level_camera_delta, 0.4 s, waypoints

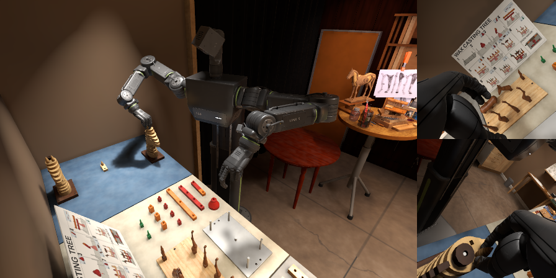R -362 568 1108, 4 100 1, 94 -4 -34, 3, tips 12 29 104, 13 51 105, 6 38 53, -8 36 47, -18 35 43. L 67 466 532, 0 100 0, 80 0 61, 53, tips 12 -7 105, 20 -72 105, 5 -72 105, -8 -33 55, -18 -33 50. Base. Camera 789, -1 51 86, 100 2 0

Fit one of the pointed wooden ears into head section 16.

R501501500499500501505t500496500i500503500m500500500r500500500l501499501 L500499500500500500499t500500500i500500500m500500500r500500500l500500499 B500501500
